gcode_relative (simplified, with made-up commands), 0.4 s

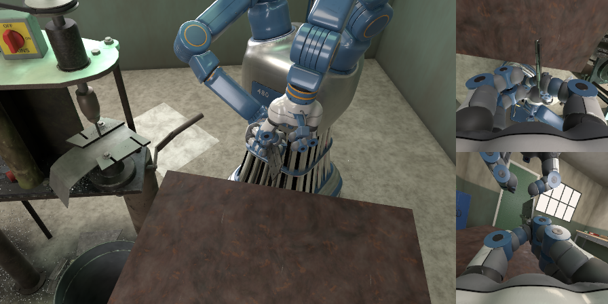R 482 183 188, 73 56 39, 49 -83 26, 0, tips 0 -11 115, 15 6 119, -15 6 119. L 502 241 258, 10 -8 -99, 69 -72 12, 19, tips 0 21 108, 15 -20 109, -15 -20 109. Camera 1000 496 771, -54 -46 -71, -64 77 0

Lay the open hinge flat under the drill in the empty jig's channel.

T2 G91 G1 X-4.2 Y4.0 Z15.7
